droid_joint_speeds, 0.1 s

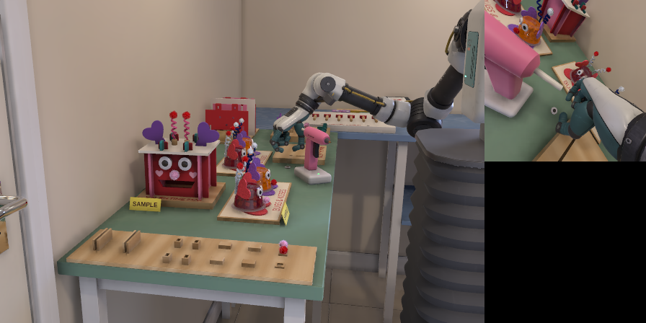R joints 12 41 107 54 -77 -16, 480 -358 47, 0 0 -100, 88 48 0, 15, tips 17 26 106, 17 68 108, 6 44 74, -10 40 66, -22 40 59. Torso joints 360. Base. Camera 344 1145 434, 17 -95 -27, -98 -18 0

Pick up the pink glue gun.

[0.00, 0.00, 0.00, 0.00, 0.00, 0.00, 0.83, 0.008, -0.014, 0.019, -0.005, 0.020, 0.030, 0.000, 0.001, 0.022, 0.000, -0.001, 0.009, 0.000, 0.000, 0.000, 0.000, 0.000, 0.000, 0.00]
